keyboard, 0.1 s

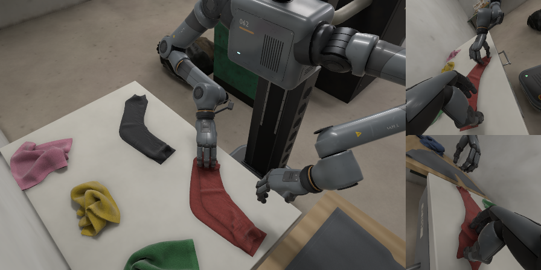R 23 805 621, 0 97 -24, -2 -24 -97, 43, tips 16 17 123, 26 77 125, 6 77 124, -15 77 121. L 205 710 420, -1 100 0, 92 0 -40, 43, tips 16 -17 124, 26 -76 125, 6 -77 125, -15 -77 121. Base. Camera 953, 0 74 67, 100 0 0

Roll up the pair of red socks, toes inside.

R> s1 k1 x3 thumb 0 4 0 index 0 -3 0 middle 0 -1 0 ring 1 -3 0
